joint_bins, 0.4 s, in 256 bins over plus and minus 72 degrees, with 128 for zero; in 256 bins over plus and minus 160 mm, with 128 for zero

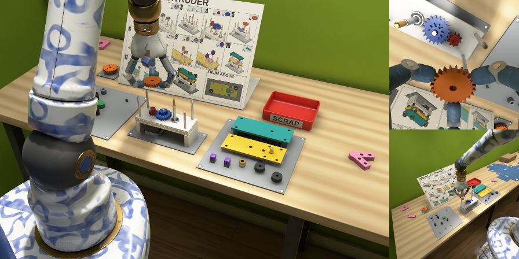R joints 10 22 17 108 -8 50 -69, 494 31 130, 2 1 -100, 17 99 1, 45, tips 0 -31 135, 26 14 132, -27 15 133. Torso joints 503. Base. Camera -343 -363 694, 75 25 -62, 31 -95 -1

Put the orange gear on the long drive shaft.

143 116 125 140 133 127 112 54 128 128 128 128 128 128 128 128 128 128 128 128 128
